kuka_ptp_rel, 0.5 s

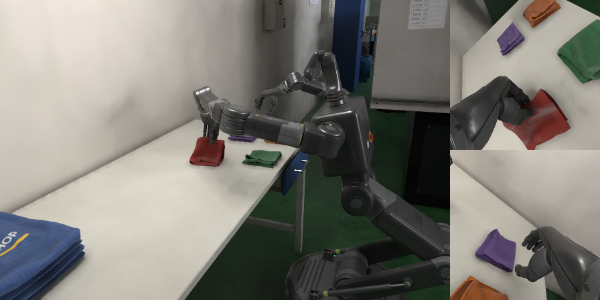R joints 105 80 -63 131 65 -75 52, 497 -310 952, 31 0 -95, 95 0 31, 44, tips 15 18 124, 21 77 125, 4 77 125, -13 77 121, -28 79 109. L joints 119 19 -95 64 116 -80 -42, 607 66 886, -2 27 -96, -7 96 27, 5, tips 15 -30 125, 21 -51 126, 3 -50 127, -13 -48 122, -28 -49 109. Torso joints 127. Base. Camera -121 1489 1405, 40 -85 -33, -91 -42 -3

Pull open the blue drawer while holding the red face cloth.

R: GRIP(44.4)
L: PTP_REL {A1 2.25, A2 1.87, A3 4.50, A4 -0.59, A5 2.49, A6 -3.56, A7 -1.16}
L: GRIP(0.2)
